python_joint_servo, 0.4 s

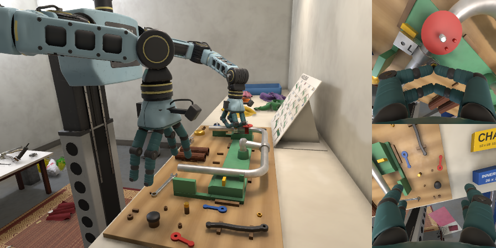R joints 80 83 -92 115 -96 80 -42, 397 -376 165, -1 0 -100, -26 -96 0, 112, tips 19 -66 131, 19 66 131, -19 66 131, -19 -66 131. L joints 75 39 -98 88 -94 71 -2, 474 157 74, -9 -7 -99, 63 -78 0, 0, tips 19 8 109, 19 -9 109, -19 -6 107, -19 5 107. Torso joints 748. Base. Camera 585 -776 364, -31 91 -26, 95 30 -6
right.servo_j([1.401, 1.450, -1.609, 2.016, -1.683, 1.401, -0.728])
right.gripper.move(0.112)
right.move_thumb(0.019, -0.066, 0.131)
right.move_index(0.019, 0.066, 0.131)
right.move_middle(-0.019, 0.066, 0.131)
right.move_ring(-0.019, -0.066, 0.131)
left.servo_j([1.305, 0.689, -1.719, 1.530, -1.642, 1.246, -0.040])
left.gripper.move(0.000)
left.move_thumb(0.019, 0.008, 0.109)
left.move_index(0.019, -0.009, 0.109)
left.move_middle(-0.019, -0.006, 0.107)
left.move_ring(-0.019, 0.005, 0.107)
torso.move(0.748)
base.move(0.000, 0.000, 0.000)

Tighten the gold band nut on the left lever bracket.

right.servo_j([1.400, 1.449, -1.609, 2.015, -1.684, 1.401, -0.728])
left.servo_j([1.354, 0.660, -1.788, 1.516, -1.670, 1.314, -1.118])
left.move_thumb(0.019, 0.003, 0.105)
left.move_index(0.019, 0.000, 0.103)
left.move_middle(-0.019, 0.000, 0.103)
left.move_ring(-0.019, 0.000, 0.103)
